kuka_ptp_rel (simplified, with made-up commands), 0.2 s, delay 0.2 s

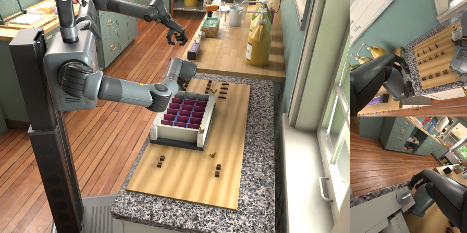R joints 71 16 -70 80 92 -58 -35, 495 189 9, -1 -1 -100, -24 97 -1, 2, tips 17 32 107, 25 57 108, 6 44 64, -13 42 57. L joints 116 115 -114 129 83 -52 34, 522 363 217, 0 0 -100, -100 10 0, 9, tips 17 -29 108, 25 -64 109, 6 -44 75, -13 -40 67. Torso joints 688. Base. Camera 281 -1302 874, 12 83 -55, 99 -14 0

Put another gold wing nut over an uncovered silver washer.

R: PTP_REL {A1 1.16, A2 0.71, A3 1.22, A4 1.15, A5 0.56, A6 -1.38, A7 1.13}
R: GRIP(0.0)
L: PTP_REL {A1 -0.02, A2 -0.05, A3 -0.02, A4 -0.05, A5 0.00, A6 0.04, A7 0.00}
L: GRIP(9.0)
